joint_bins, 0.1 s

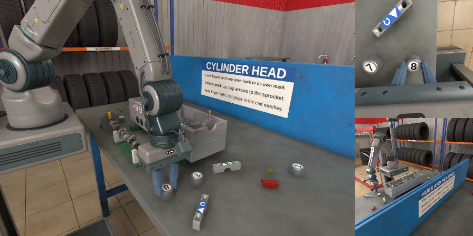R joints 46 42 -16 116 26 25 7, 290 -389 829, 0 -1 -100, -100 -1 0, 31. Torso joints 544. Base. Camera 84 -740 1156, 53 78 -34, 82 -57 -1

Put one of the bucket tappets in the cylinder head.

127 126 127 128 127 129 129 50 128 128 128 128
